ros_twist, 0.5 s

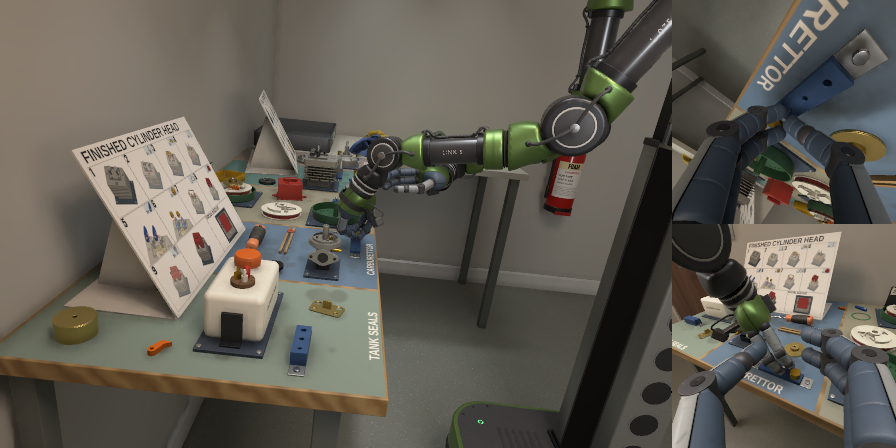R 521 -61 145, 87 48 -15, 49 -87 3, 33, tips 0 -26 145, 12 25 147, -12 24 147. L 602 -11 32, -4 -53 -85, 80 49 -34, 0, tips 0 8 146, 12 -7 147, -12 -4 146. Base. Camera 607 1033 426, 4 -94 -34, -99 -7 9

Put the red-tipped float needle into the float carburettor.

right_twist: {linear: {x: 0.000, y: 0.000, z: 0.000}, angular: {x: 0.00, y: 0.00, z: 0.00}}
right_gripper: {position: 0.033}
right_thumb: {thumb_x: 0.000, thumb_y: 0.000, thumb_z: 0.000}
right_index: {index_x: 0.000, index_y: 0.000, index_z: 0.000}
right_middle: {middle_x: 0.000, middle_y: 0.000, middle_z: 0.000}
left_twist: {linear: {x: 0.000, y: 0.001, z: 0.041}, angular: {x: 0.00, y: 0.00, z: 0.00}}
left_gripper: {position: 0.000}
left_thumb: {thumb_x: 0.000, thumb_y: 0.000, thumb_z: 0.000}
left_index: {index_x: 0.000, index_y: 0.000, index_z: 0.000}
left_middle: {middle_x: 0.000, middle_y: 0.000, middle_z: 0.000}
cmd_vel: {linear: {x: 0.000, y: 0.000}, angular: {z: 0.000}}
